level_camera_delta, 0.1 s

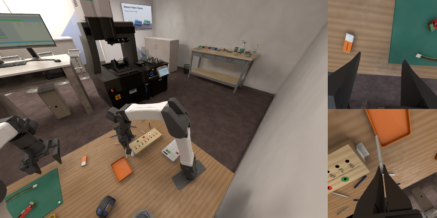R -224 559 358, -31 95 2, -81 -25 -52, 4. L -540 536 238, 3 100 1, -82 4 -57, 75. Camera 658, 0 62 79, 100 0 0

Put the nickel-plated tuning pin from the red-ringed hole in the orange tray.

R485514476480502488496
